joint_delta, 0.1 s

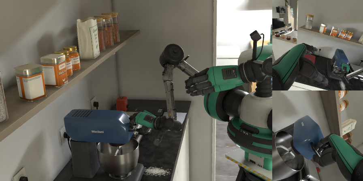R joints -30 141 12 138 53 -110 124, 353 -420 287, 0 -76 -65, 54 -55 64, 14, tips 15 34 123, 21 60 124, 4 64 125, -12 64 122, -28 66 110. L joints 89 46 -29 103 103 -80 62, 380 84 627, -13 -80 -59, -94 29 -18, 96, tips 15 12 123, 21 -106 124, 4 -106 125, -13 -107 122, -28 -104 102. Torso joints 442. Camera 1105 887 972, -48 -82 -32, -85 52 -6

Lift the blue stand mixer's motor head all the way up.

R500499497499497502500486t501512497i500494499m500497499r500497500l500497500 L501499499499499500500500
